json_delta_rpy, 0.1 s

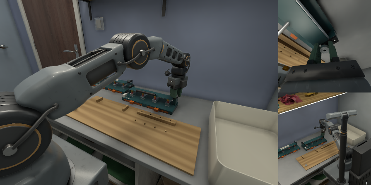R 659 -181 86, 0 0 -100, 86 -50 0, 25. Base. Camera 11 -287 377, 81 42 -41, 46 -89 1

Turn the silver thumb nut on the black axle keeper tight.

{"arm": {"position": {"x": -0.7, "y": 0.3, "z": -0.2}, "rotation": {"roll": 0.0, "pitch": 0.0, "yaw": -11.8}, "grip": 0.19}}
